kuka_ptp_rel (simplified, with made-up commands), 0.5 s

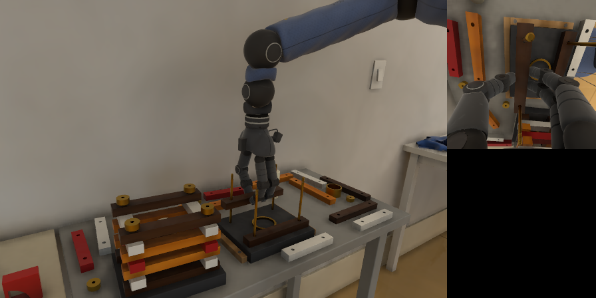R joints 109 42 -120 114 -69 8 -4, 692 -238 96, -2 1 -100, -96 29 3, 20, tips 0 -21 176, 15 21 178, -15 21 178. Torso joints 631. Base. Camera 261 379 456, 63 -72 -31, -75 -66 2

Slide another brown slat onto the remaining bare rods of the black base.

PTP_REL {A1 -2.71, A2 -0.53, A3 -1.22, A4 -1.03, A5 2.15, A6 -2.54, A7 -0.56}
GRIP(24.9)
SET_thumb({thumb_x 0.0, thumb_y -22.5, thumb_z 8.5})
SET_index({index_x 0.0, index_y 18.0, index_z 6.2})
SET_middle({middle_x 0.0, middle_y 19.1, middle_z 6.3})
